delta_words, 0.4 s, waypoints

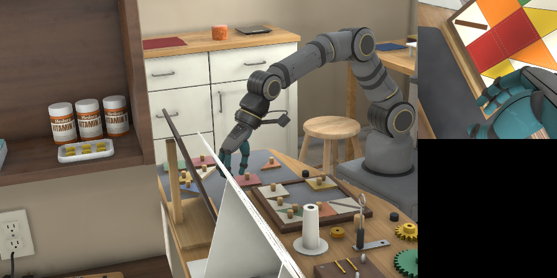R 29 504 1091, 0 100 3, -82 2 -58, 21, tips 12 22 104, 20 56 105, 5 56 105. Base. Camera 568, -2 35 93, 100 7 0

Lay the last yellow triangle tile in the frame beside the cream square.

R left 128 down 6 away 110 tipnear 2 cw 2 close 1t500500500i500500500m500500500 B500500500
